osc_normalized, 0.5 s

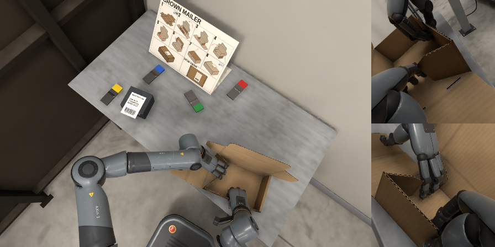R 444 -18 851, -11 -3 -99, 94 31 -11, 0, tips 17 40 123, 24 55 124, 6 52 124, -13 48 121. L 517 138 816, 0 6 -100, -6 100 6, 96, tips 17 37 106, 32 -130 106, 6 -131 108, -21 -132 104. Base. Camera 359 163 1827, 28 14 -95, 49 -87 1

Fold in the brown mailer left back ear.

[0.000, 0.000, 0.000, 0.000, 0.000, 0.000, 0.99, 0.000, 0.000, 0.000, 0.000, 0.000, 0.000, 0.000, 0.000, 0.000, 0.000, 0.000, 0.000, 0.002, 0.472, 0.013, 0.000, 0.000, 0.000, -1.00, 0.000, 0.000, 0.000, 0.000, 0.000, 0.000, 0.000, 0.000, 0.000, -0.002, 0.008, -0.001, 0.000, 0.000, 0.000]
